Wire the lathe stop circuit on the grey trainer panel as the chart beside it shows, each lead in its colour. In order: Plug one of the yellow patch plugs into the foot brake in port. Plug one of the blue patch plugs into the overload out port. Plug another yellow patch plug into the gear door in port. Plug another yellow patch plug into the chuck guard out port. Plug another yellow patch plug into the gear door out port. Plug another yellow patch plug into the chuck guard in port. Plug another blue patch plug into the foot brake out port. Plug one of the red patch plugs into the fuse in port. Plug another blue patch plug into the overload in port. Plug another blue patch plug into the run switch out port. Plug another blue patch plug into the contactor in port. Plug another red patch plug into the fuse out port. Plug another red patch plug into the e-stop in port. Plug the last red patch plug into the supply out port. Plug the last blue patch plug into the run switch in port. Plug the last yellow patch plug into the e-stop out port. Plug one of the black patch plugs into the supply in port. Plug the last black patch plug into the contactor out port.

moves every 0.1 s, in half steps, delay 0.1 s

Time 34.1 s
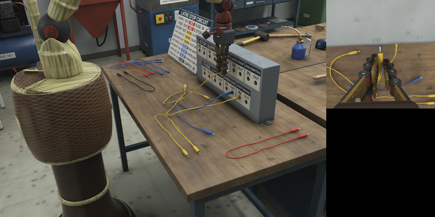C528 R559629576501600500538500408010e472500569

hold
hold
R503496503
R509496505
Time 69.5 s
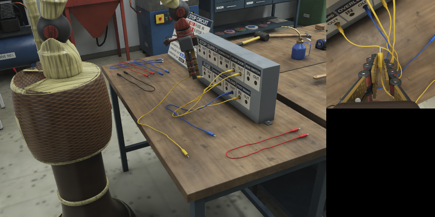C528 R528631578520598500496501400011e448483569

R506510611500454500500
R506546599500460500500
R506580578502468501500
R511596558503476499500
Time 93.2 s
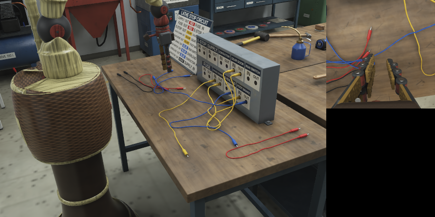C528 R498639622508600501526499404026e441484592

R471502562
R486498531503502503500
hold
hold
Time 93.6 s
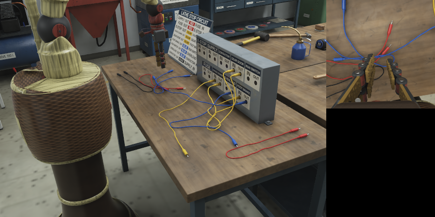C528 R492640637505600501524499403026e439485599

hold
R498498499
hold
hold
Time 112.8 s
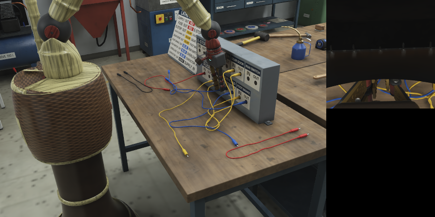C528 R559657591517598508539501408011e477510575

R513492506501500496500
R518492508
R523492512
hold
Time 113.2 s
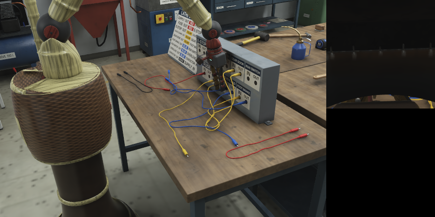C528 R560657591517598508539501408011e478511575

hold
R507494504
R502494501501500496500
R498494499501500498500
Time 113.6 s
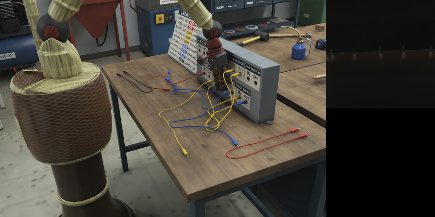C528 R561657591517598508539501408011e478511576

R496494499
hold
hold
hold
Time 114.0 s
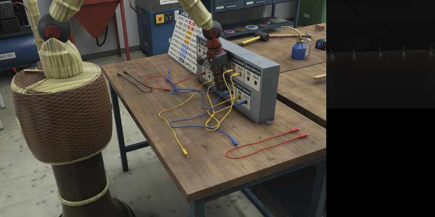C528 R561657591518598508539501408011e478510575

hold
R496496501500500500515
R498496499
hold
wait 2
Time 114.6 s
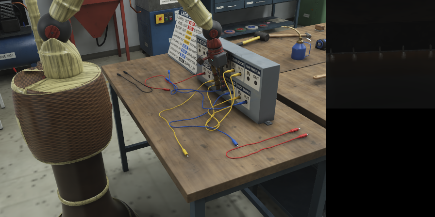C528 R561657591517598508539501408015e478511575

hold
hold
hold
hold
R485474495
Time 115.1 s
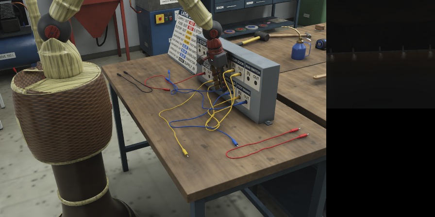C528 R561657591517598508539501408026e478511575

R468450489
R439436480500498500500
R417434477499496502500
R430414501499492502500
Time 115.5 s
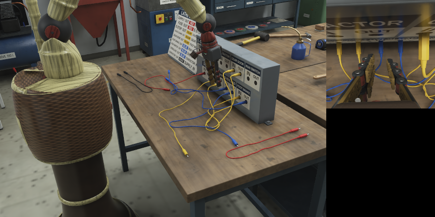C528 R551647588518598509540501408026e471502574

R456394532499486504500
R466400565498480506500
R461424586496474505500
R453466600496468507500
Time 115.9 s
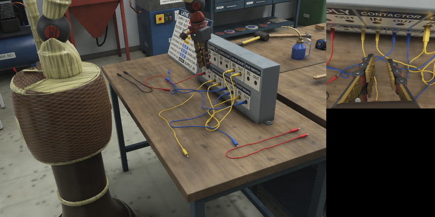C528 R541627597515598510550501414026e456488575

R448502609496464507500
R446528613496464505500
R445536612498464506500
R445536610498464506500
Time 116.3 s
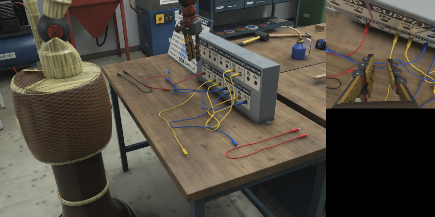C528 R531628621509599509571499429026e452487585

R446536609496464505500
R448534609497464503500
R448536609497464503500
R448536609497464503500
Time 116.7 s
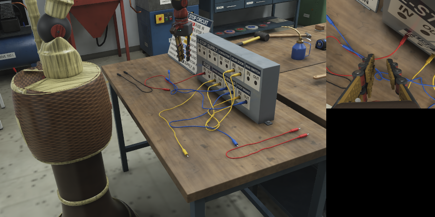C528 R520636645504600507587500451026e453492599

R448536607497464503500
R448536607497464501500
R448534607497464501500
R447534605497466501500
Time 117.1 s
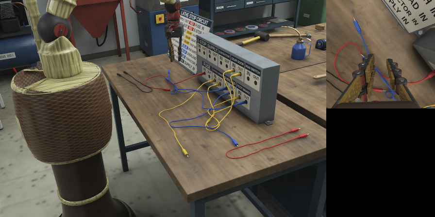C528 R509645669501600503597500476026e452501615

R451532600497468501500
R459526581498472499500
R471518558498480499500
R484508529500490500500
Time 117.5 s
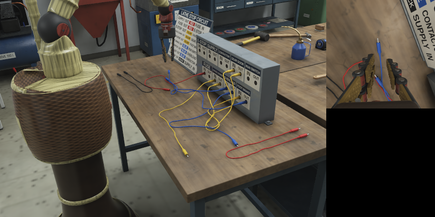C528 R500652690500600500600500499026e449510629

hold
hold
hold
hold
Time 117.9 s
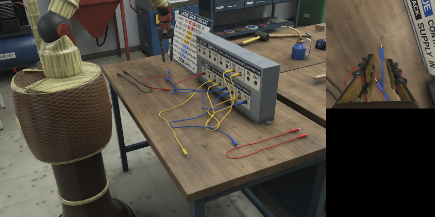C528 R499653692500600500600500502026e448512632

hold
hold
R499498496
hold
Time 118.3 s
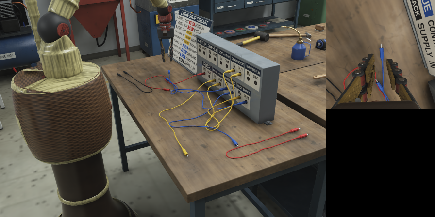C528 R499653692500600500600500501026e448512632

hold
hold
R499512491500498500500
R501530484500496500500
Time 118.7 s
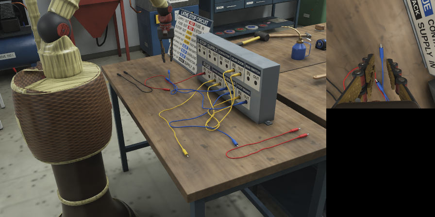C528 R499654692500600500600500502026e448512632

R502550480500496500500
R503560484502496501500
R500558494
R501544504
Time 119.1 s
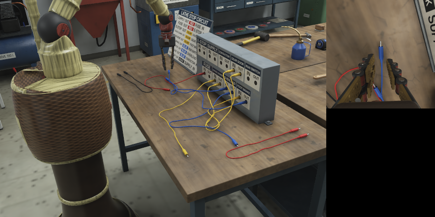C528 R499666689499600500600501504026e452518633

R498528506501498498500
R499516502
R498504499
R499500497
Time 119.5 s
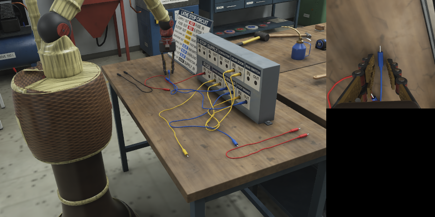C528 R500672690500600500600500505026e453524636

hold
hold
R499502497500500500490
R499502497500500500490e511502512
R499502497500500500490
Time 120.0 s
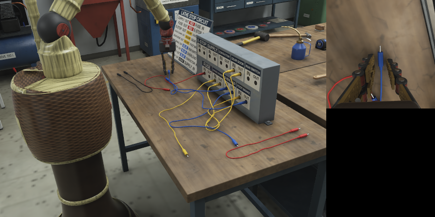C528 R500672690500600500600500505026e453524636

hold
hold
R497502497502500501490
R497500497502500501482
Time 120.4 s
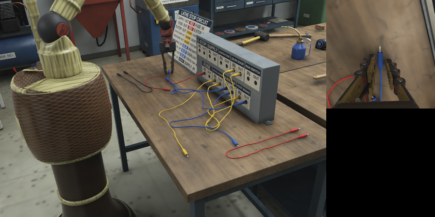C528 R500672690500600500600500505018e454524637

hold
hold
hold
hold
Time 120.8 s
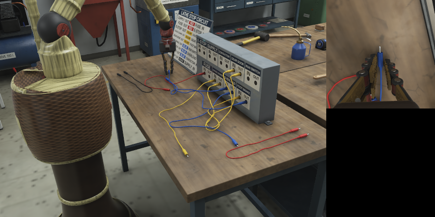C528 R500672690500600500600500505013e454524637

hold
hold
hold
hold
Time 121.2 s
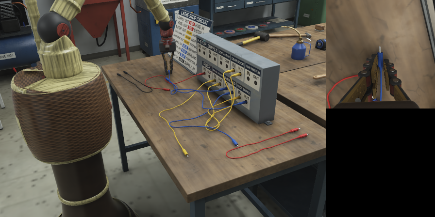C528 R500672690500600500600500505010e454524636

hold
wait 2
R499474496
R500444494500502500500
R505412485500504500500
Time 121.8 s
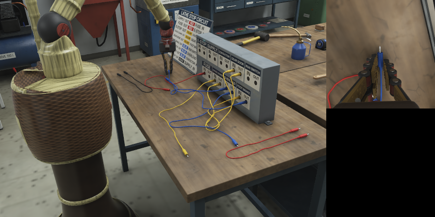C528 R499671690500600500600500505010e453523636

R509398465498506499500
R525412435500514500500
R537438407499520502500
R544456390499524502500
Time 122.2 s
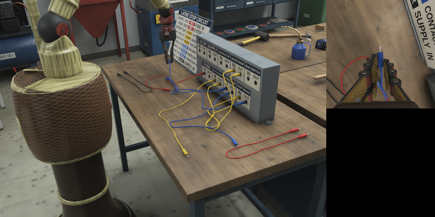C528 R502652683501600501600499499010e451508627

R547460389497526501500
R543460388497526501500
R541460387498524499500
R541460387498524499500
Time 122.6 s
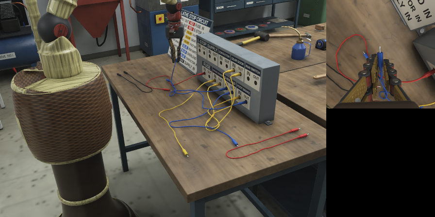C528 R512644659499600501598501481010e453499612

R543460388498526499500
R545460388498526499500
R545462386497524501500
R545462386497524501500
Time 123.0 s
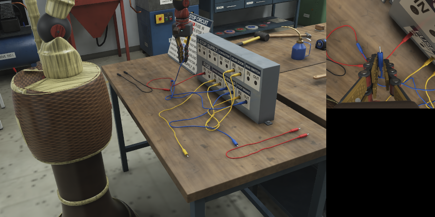C528 R521635636500600501593500463010e455492598

R543462386498526499500
R543464386498526499500
R542470385497524501500
R544476384498526499500
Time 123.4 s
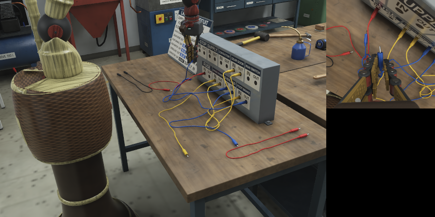C528 R531628611500600501584501446010e456488585

R546480385498526499500
R547484383498526499500
R547488383498526499500
R544496384498526499500
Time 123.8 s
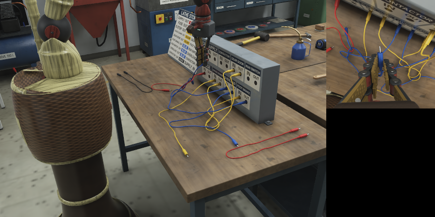C528 R541624586500600501572501431010e459488573

R543498386498526499500
R543500386498526499500
R543500386496526499500
R543502386496524499500
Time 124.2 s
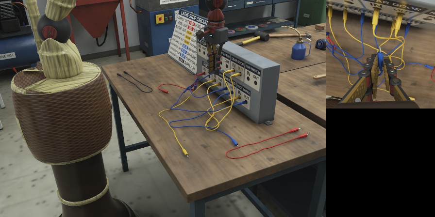C528 R551624561500600502557502418010e465492561

R545504393498524499500
R565512424498520499500
R579520463498514499500
R574522499
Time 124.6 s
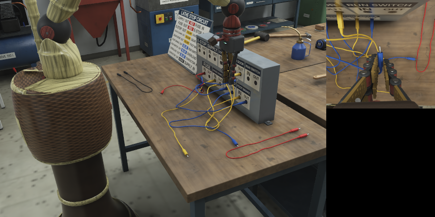C528 R562626539499600502542502409010e474501551

R556516516497502497500
R527504515
hold
hold
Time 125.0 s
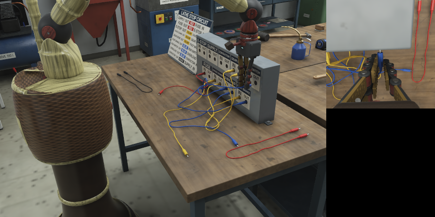C528 R575631540499600500538500408010e482511551

hold
hold
hold
hold
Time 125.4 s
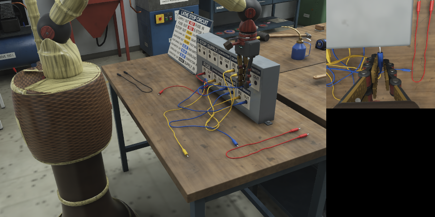C528 R575630539500600500538500408010e482511551

hold
hold
R495492503
hold
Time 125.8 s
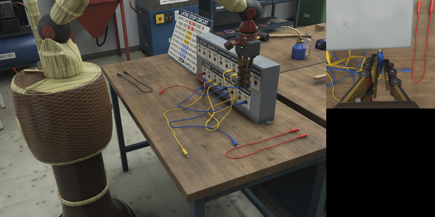C528 R575630540500600500538500408010e482511551

Re510502501
hold
hold
R501496503
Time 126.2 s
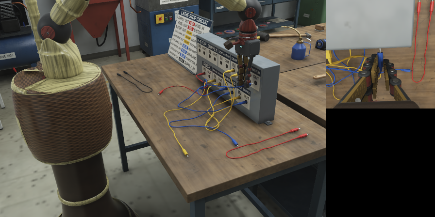C528 R575630540500600500538500408010e482510551

R504494506
R508496507
R509496505
R507496504
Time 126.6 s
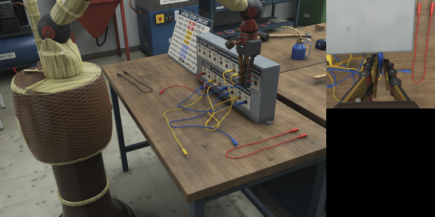C528 R576630541500600500538500408010e483511552

R506496506
R506496506501500498500
R509496505
hold
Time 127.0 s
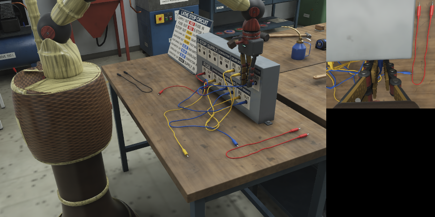C528 R578630541500600500538500408010e484513552

hold
hold
hold
R505494504
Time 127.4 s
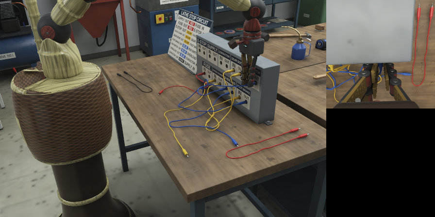C528 R579630542500600501538500408010e485513552

R512494508501498498500
R518494510501498496500
R522494511502500494500
R520494511
